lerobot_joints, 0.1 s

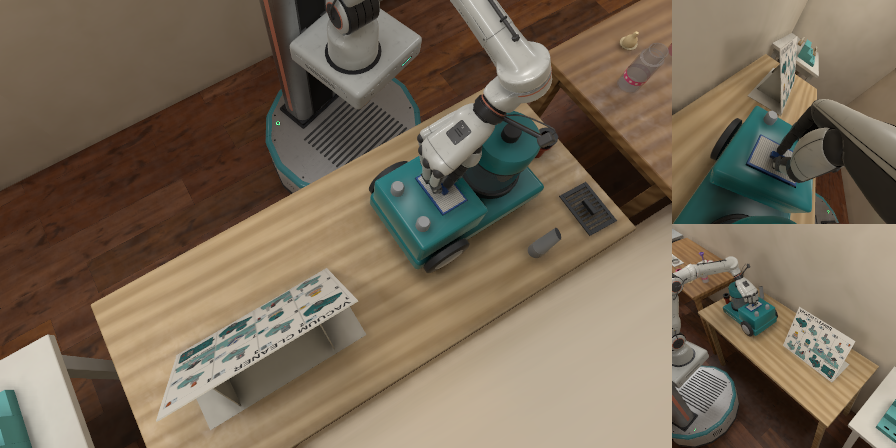R joints 12 13 92 -69 95 79, 567 -253 197, 5 -6 -100, -32 -95 4, 0, tips 22 52 177, 23 79 179, 9 64 89, -14 61 79, -31 59 73. Torso joints 320. Base. Camera 715 -697 1133, -26 22 -94, 73 69 -4
{"j1.pos": 11.6, "j2.pos": 13.5, "j3.pos": 92.3, "j4.pos": -68.6, "j5.pos": 94.8, "j6.pos": 79.5, "grip.pos": 0, "thumb_x.pos": 21.6, "thumb_y.pos": 51.6, "thumb_z.pos": 177.3, "index_x.pos": 23.3, "index_y.pos": 79.2, "index_z.pos": 178.6, "middle_x.pos": 9.1, "middle_y.pos": 64.4, "middle_z.pos": 89.5, "ring_x.pos": -14.2, "ring_y.pos": 61.3, "ring_z.pos": 79.4, "little_x.pos": -31.0, "little_y.pos": 58.9, "little_z.pos": 72.6, "t1.pos": 320.0, "forward.pos": 0.0, "left.pos": 0.0, "turn_left.pos": 0.0}

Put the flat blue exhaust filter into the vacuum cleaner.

{"j1.pos": 11.4, "j2.pos": 13.7, "j3.pos": 93.3, "j4.pos": -68.2, "j5.pos": 93.7, "j6.pos": 80.9, "grip.pos": 0, "thumb_x.pos": 23.8, "thumb_y.pos": 66.6, "thumb_z.pos": 172.8, "index_x.pos": 25.4, "index_y.pos": 64.8, "index_z.pos": 173.7, "middle_x.pos": 9.1, "middle_y.pos": 63.6, "middle_z.pos": 89.7, "ring_x.pos": -14.5, "ring_y.pos": 61.8, "ring_z.pos": 78.9, "little_x.pos": -30.2, "little_y.pos": 58.6, "little_z.pos": 73.3, "t1.pos": 320.1, "forward.pos": 0.1, "left.pos": 0.1, "turn_left.pos": 0.0}
